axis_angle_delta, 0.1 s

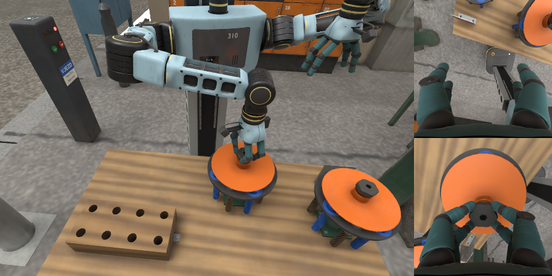R 450 6 969, 0 0 -100, -98 -17 0, 23, tips 19 -19 130, 19 20 130, -19 20 131, -19 -19 131. L 329 273 1162, 0 0 -100, 0 -100 0, 112, tips 19 66 131, 19 -66 131, -19 -66 131, -19 66 131. Base. Camera 845 -198 1441, -70 15 -69, 19 98 2

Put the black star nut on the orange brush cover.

right position: 0.1 -0.1 -0.1; rotation: 0.00 0.00 -1.00 37.0; gripper: 0.8; thumb: -0.1 1.8 -0.7; index: 0.0 -3.0 -1.4; middle: 0.0 -3.1 -1.6; ring: 0.0 3.0 -1.5
left position: 0.0 0.0 0.0; rotation: 0.90 0.37 0.23 0.1
base: 0.0 0.0 0.0
